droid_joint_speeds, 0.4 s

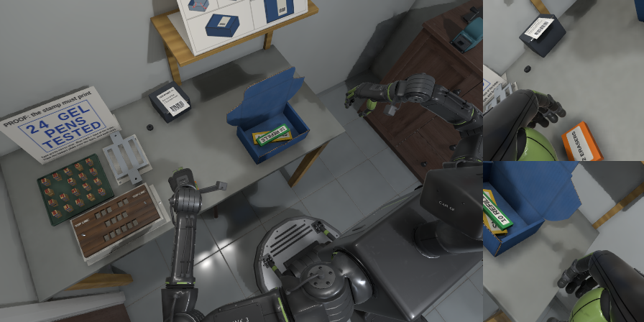R joints 35 72 -20 130 69 -81 31, 409 -290 899, 0 -1 -100, 97 25 0, 40, tips 15 19 125, 21 74 126, 4 74 126, -12 75 122, -28 77 110. L joints 44 73 -49 109 62 -57 27, 484 343 792, 0 -1 -100, -98 17 0, 76, tips 15 -1 124, 21 -92 126, 4 -92 125, -13 -92 122, -28 -94 107. Torso joints 300. Base. Camera 179 386 1668, 31 -26 -91, -53 -85 6

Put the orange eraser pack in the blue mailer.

[0.00, 0.00, 0.00, 0.00, 0.00, 0.00, 0.00, 0.58, 0.000, 0.000, 0.000, 0.000, 0.000, 0.000, 0.000, 0.000, 0.000, 0.000, 0.000, 0.000, 0.000, 0.000, 0.000, -0.07, -0.05, -0.14, -0.08, -0.14, 0.18, 0.05, 0.24, 0.000, -0.009, 0.000, 0.000, 0.006, 0.000, 0.000, 0.008, 0.000, 0.000, 0.008, 0.000, 0.000, 0.006, 0.002, -0.001, 0.000, 0.000, 0.000]
